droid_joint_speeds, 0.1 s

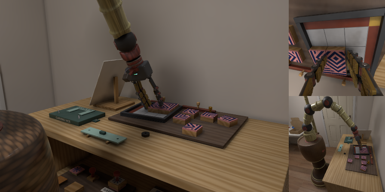R joints -19 28 38 77 -43 22 43, 724 158 57, 40 -14 -91, -18 96 -23, 54. Torso joints 281. Base. Camera 14 -480 319, 70 68 -24, 69 -72 -1

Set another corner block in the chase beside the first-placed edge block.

[0.00, -0.07, -0.07, 0.07, 0.10, 0.06, -0.12, 0.54, 0.000, 0.000, 0.000, 0.00]
